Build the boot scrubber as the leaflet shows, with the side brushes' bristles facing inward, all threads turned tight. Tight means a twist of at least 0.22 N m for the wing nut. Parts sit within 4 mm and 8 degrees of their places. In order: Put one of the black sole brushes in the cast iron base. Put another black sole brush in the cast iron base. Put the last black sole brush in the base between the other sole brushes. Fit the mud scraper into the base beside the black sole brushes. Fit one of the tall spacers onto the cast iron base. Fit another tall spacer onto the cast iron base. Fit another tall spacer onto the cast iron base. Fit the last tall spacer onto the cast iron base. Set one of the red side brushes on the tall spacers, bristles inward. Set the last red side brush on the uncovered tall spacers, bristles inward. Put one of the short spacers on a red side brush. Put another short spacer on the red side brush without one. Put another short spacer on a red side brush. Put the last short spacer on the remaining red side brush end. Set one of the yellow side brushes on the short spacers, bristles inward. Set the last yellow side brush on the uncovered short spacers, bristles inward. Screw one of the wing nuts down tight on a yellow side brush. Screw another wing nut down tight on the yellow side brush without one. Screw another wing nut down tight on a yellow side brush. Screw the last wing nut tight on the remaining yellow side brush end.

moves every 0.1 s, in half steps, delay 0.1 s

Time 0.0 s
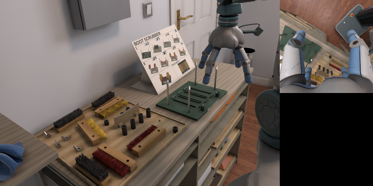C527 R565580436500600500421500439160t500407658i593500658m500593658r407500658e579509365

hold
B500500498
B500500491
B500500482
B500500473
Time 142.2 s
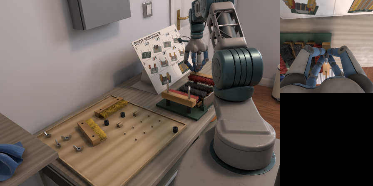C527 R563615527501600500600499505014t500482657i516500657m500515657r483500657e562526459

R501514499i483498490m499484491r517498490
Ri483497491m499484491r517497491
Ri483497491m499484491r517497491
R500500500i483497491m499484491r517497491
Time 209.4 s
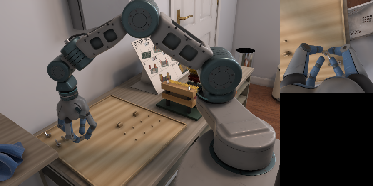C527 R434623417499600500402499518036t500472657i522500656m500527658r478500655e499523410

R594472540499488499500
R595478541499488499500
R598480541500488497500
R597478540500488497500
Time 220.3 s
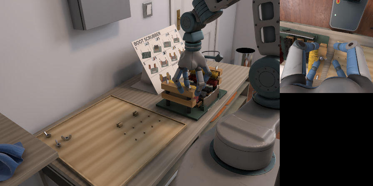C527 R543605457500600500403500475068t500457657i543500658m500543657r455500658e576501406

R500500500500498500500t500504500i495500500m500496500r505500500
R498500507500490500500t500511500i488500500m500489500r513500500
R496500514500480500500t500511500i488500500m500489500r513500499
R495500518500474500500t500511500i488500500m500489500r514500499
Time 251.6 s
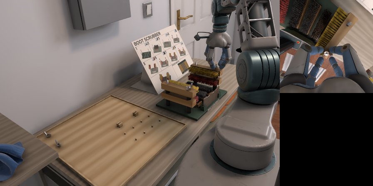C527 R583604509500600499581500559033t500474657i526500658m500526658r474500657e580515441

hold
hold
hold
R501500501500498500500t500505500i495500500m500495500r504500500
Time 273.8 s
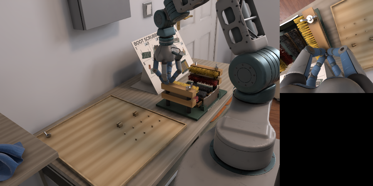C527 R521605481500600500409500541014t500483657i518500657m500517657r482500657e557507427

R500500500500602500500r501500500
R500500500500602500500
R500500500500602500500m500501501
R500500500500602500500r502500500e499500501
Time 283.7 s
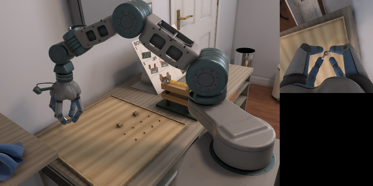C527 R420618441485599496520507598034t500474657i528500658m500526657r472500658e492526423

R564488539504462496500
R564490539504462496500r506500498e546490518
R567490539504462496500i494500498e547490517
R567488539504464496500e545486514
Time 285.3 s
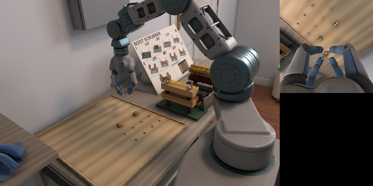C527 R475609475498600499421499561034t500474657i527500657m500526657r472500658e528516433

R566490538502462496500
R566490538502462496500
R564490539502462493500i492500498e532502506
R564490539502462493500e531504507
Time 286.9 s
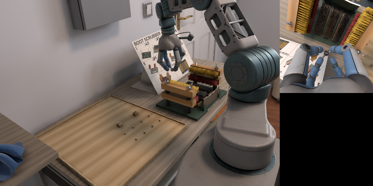C527 R531601508509599503411510455034t500474657i527500658m500526657r473500658e552517442

R564490539498462494500i489500496r510500495
R564490539498462494500r511500495
R564490539499462493500
R563492538499462493500
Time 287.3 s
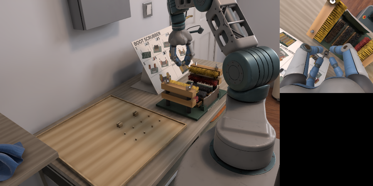C527 R544599516512599504425511435034t500474657i527500658m500526657r473500658e555519447

R563490538496464493500
R556490533496468493500
R547494528498472494500
R529506517499482496500i489500495
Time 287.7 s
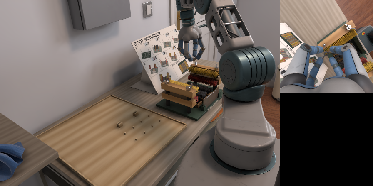C527 R557596524515599505445512417034t500474657i527500658m500526657r473500658e556522452

R512518508
R501518501i488500495
hold
Rr512500495
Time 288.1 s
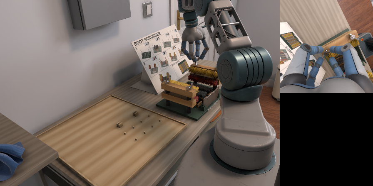C527 R563598527516599505455512412034t500474657i527500657m500526657r473500658e557524454

hold
hold
R500500500501500504500
R501502499502500506500e525500489
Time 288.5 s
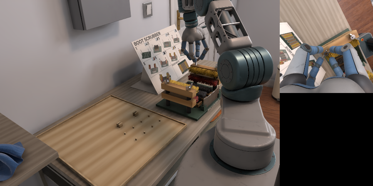C527 R562599527516599506455512412034t500474657i527500657m500526657r473500658e557524454

R503504497504500507500
R501506499504500507500
R500510500
R500514500500500503500
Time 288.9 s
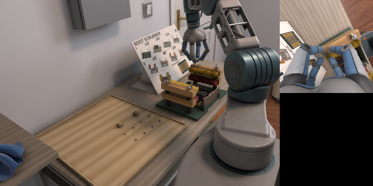C527 R563600527512599508454512412034t500474657i527500657m500526657r473500658e562523452

Rr513500494
hold
Ri487500495
hold
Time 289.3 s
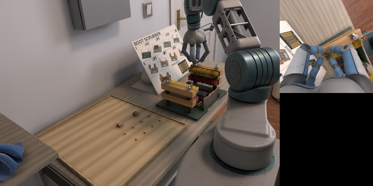C527 R563602527511599507454512412034t500474657i527500657m500526657r473500657e563523452

Rr513500495
R499504499
R497510500499500496500
R499510501
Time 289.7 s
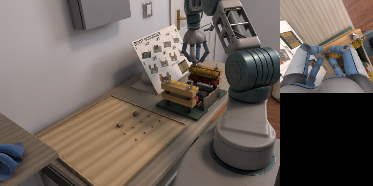C527 R563602527511599507454512412034t500474657i527500657m500526657r473500657e563523452

hold
Rr513500495
hold
hold
R500502500500504500500t500487500i500500497m500513500r500500496
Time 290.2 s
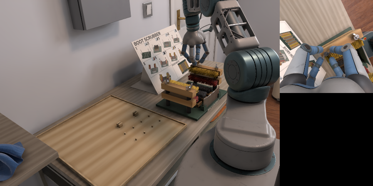C527 R563603527513599507454512412034t500474657i527500657m500526657r473500657e561524453

R499502499501510501500t500483500i508500497m500517500r493500497
R495502491497508508500i510500498m500515500r490500497
R490502482494504514500i512500499r488500499
R490502477492500518500i510500502r489500502
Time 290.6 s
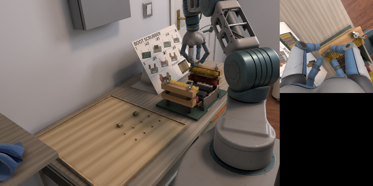C527 R562603527512599507451512414059t500461657i531500655m500538657r470500655e562524453

R492502473492500518500i507500502r493500503
R502500460495500512500i504500502r496500503
R510500448
R500498446
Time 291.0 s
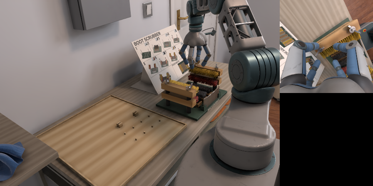C527 R560604521502600501449502414068t500457657i542500657m500543657r458500657e568522450

R484500455
R468500483t500504500
R461500510t500504500
R464500538t500504500
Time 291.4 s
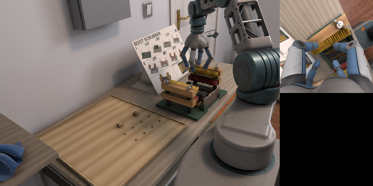C527 R558604512500600501449501414070t500455658i543500657m500543657r457500658e570516444

R477500552
R494502553
R511504546t500497500
R533502522t500495501
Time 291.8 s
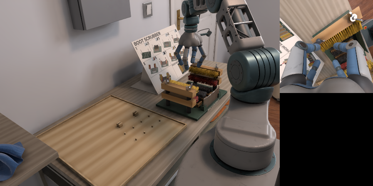C527 R553604520500600500449500414063t500462657i543500657m500543657r457500658e565522451

R541500495e529504496
R529500488t500495501e523498490
hold
R501500499
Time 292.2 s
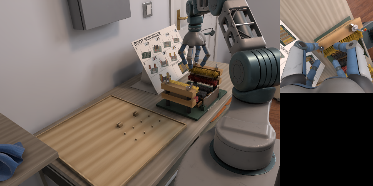C527 R559604522500600501450501414067t500457658i543500657m500543657r457500658e568524452

hold
hold
Rt500500499
R502500496
R508498476t500501499
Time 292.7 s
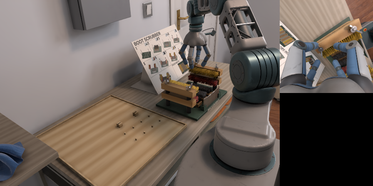C527 R560604522500600501450501414070t500455658i543500657m500543657r457500658e569523451

R514496455
R504496448t500503500
R489498454t500505500
R470500478
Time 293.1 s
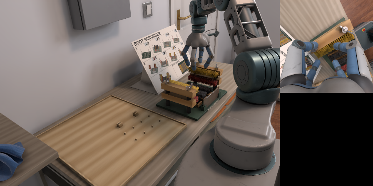C527 R562604515500600501449501414072t500453657i543500657m500543657r457500658e571519445

R463500503t500505500
R464500529
R472502547499500501500t500503500
R488502553
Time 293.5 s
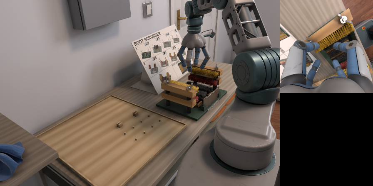C527 R556604513500600501449501414067t500457658i543500657m500543657r457500658e568518446

R503502551t500499500
R521504532t500496500
R536502508t500495500
R540500478t500495501
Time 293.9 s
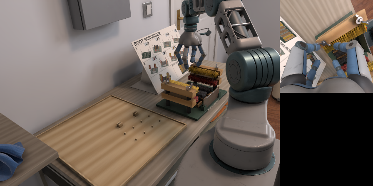C527 R555604523500600500449500414064t500461657i543500657m500543657r457500658e566525453

R534498459t500495501
R517498447
R503500446
R481500461t500503499
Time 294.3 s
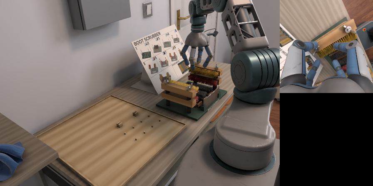C527 R561604517499600501449500414072t500452658i543500657m500543657r457500658e570520447

R467500484t500504499
R461500513t500505499
R464502535
R477502550t500504500
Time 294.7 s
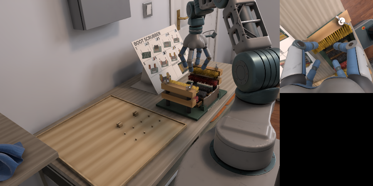C527 R556604513500600500449500414070t500454657i543500657m500543657r457500658e569517445

R491502556
R508502549
R527504527t500496501
R539500495t500495501
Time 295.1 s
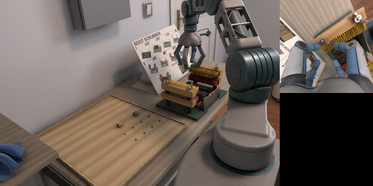C527 R554604523500600500449500414064t500461657i543500657m500543657r457500658e565524453

R539498471e531482475
R527498455t500496501e529472461
R515500444t500499500e521468457
R495500449
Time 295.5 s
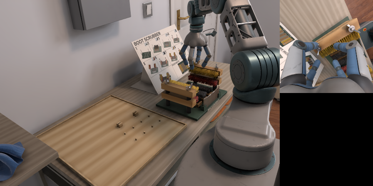C527 R560604519499600501450500414071t500453658i543500657m500543657r457500658e570521449

R476500467t500504499
R465500497t500505499
R462500520t500505499
R469500541t500505499
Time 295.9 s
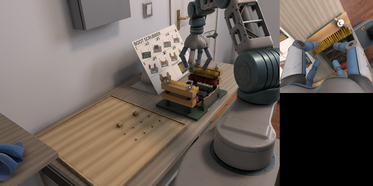C527 R558605512499600501449500414071t500454658i543500657m500543657r457500658e570517444

R481500554
R497502554
R513504542t500496501
R532504515t500495501
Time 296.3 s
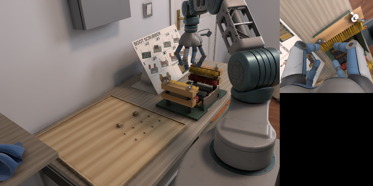C527 R553604521499600500449500414063t500462656i543500657m500543657r457500658e565523452

R539500492t500495501
R528498489t500496501
hold
Rt500498501
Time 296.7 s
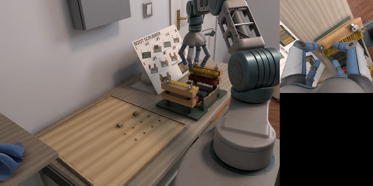C527 R559605522499600500449500414068t500457657i543500657m500543657r457500658e568524452

hold
hold
hold
R505500506500488500500t500507499i494500500m500494500r506500500
R509502513499478499500t500514499i488500500m500488500r513500500
